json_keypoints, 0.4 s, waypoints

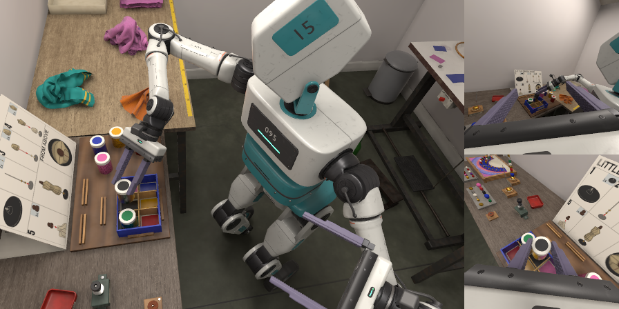R 529 -177 156, 65 24 -72, 35 -94 0, 49. L 352 296 424, 39 -92 -7, -83 -39 40, 128. Base. Camera 646 393 1042, -42 -45 -79, -81 57 10
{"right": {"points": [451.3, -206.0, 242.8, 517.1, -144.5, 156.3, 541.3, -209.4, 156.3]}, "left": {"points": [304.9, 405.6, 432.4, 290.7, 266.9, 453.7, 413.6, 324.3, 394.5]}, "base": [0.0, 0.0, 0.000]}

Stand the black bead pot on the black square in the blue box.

{"right": {"points": [451.1, -207.4, 190.3, 518.0, -147.5, 104.6, 540.7, -206.7, 104.4]}, "left": {"points": [305.0, 405.4, 432.4, 290.9, 266.8, 453.7, 413.8, 324.1, 394.5]}, "base": [-0.2, 0.0, 0.000]}
